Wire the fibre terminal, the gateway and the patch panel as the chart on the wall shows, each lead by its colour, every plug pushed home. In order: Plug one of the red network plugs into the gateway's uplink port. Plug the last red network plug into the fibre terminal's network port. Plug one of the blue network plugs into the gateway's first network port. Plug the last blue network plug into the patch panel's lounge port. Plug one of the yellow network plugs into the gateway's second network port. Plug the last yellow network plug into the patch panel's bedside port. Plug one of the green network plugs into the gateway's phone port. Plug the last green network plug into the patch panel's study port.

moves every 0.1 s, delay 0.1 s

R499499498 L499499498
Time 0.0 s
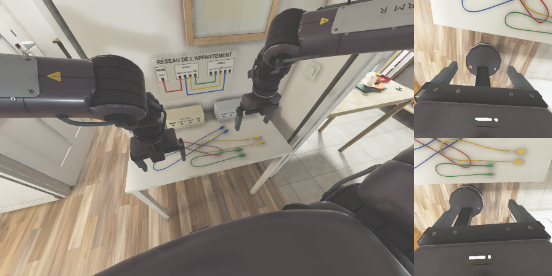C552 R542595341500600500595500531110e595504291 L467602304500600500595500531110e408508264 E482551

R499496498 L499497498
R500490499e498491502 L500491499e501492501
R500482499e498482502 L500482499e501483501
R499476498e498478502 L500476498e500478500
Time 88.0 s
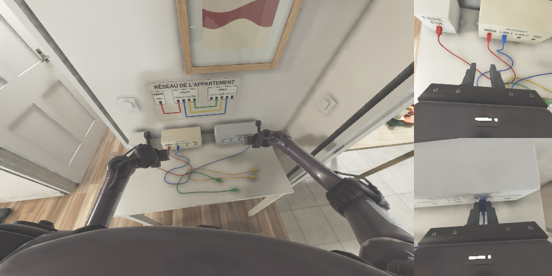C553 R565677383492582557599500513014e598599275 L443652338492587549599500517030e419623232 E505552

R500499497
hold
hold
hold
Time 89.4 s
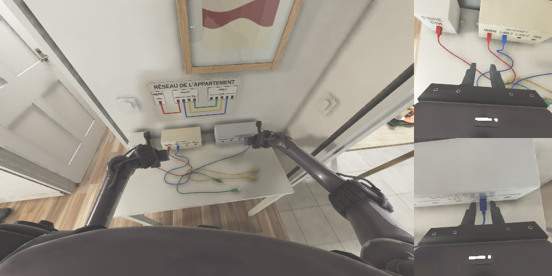C553 R565676381492581557599500513030e600599272 L443653337492587549599500517030e419622231 E505552

R503477480499497498500e518490491
R504479479497491494500
R504486479495485490503
R503492479494480487500
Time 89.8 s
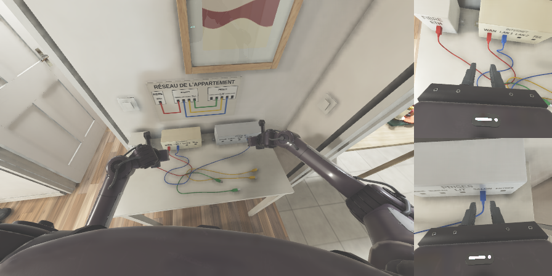C553 R566668373493583555598496520030e607595268 L443652337492587549599500517030e419623231 E505552

R503496478493477486500 L499500500
R503496478492475486500
R503497478491474486494
R503496478491474488500
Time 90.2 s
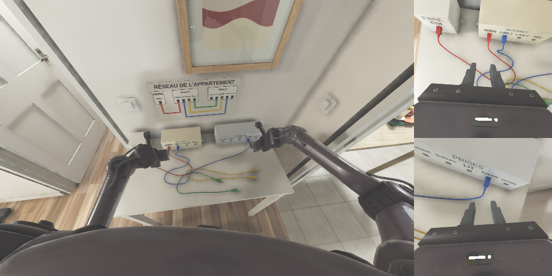C553 R568666364493589544583480552033e611590269 L443652337492587549599500517030e419623231 E505552

R504497478492474489500
R504498478492473490500
R503499478491473491500
R503503478491473491500
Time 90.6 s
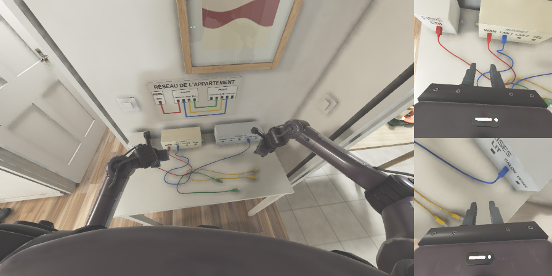C553 R570665355494595530551477583027e612585271 L443652337492587549599500517030e419623231 E505552

R503507478492472492500
R503510478492472494500
R504511478491473495500
R503511479491474496500e496494509
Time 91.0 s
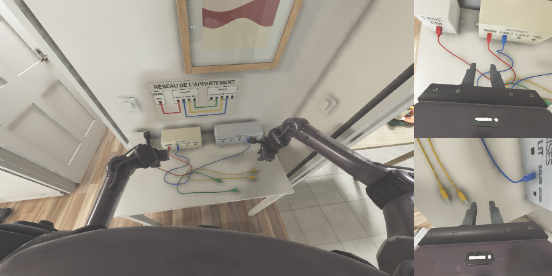C553 R571668345496599516509485598027e612583273 L443652337492587549599500517030e419623231 E505552

R503509481492475497500e496495508
R502507485494481498500
R501505489496488499500
hold
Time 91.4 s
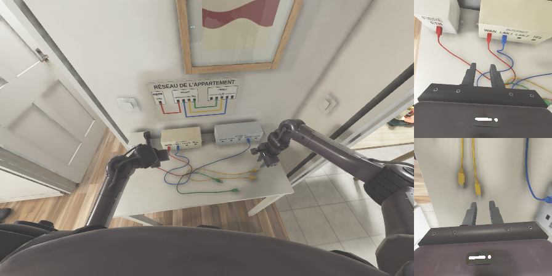C553 R573672338497600503473497596027e611582275 L443653337492587549599500517030e419623231 E505552

R500499498500498500500
hold
hold
R500505499500501500500
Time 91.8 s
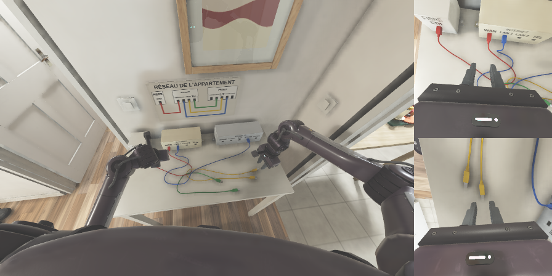C553 R573673336498600501468498595027e611582275 L443653337492587549599500517030e419623231 E505552

R500511499
R500516499
R500519499
R500518499
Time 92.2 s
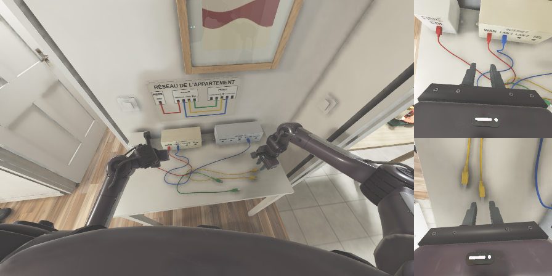C553 R573677336497600501469498595027e609583275 L443653337492587549599500517030e419623231 E505552

R500515499
R499511499
R499507499
R500503499500501500500
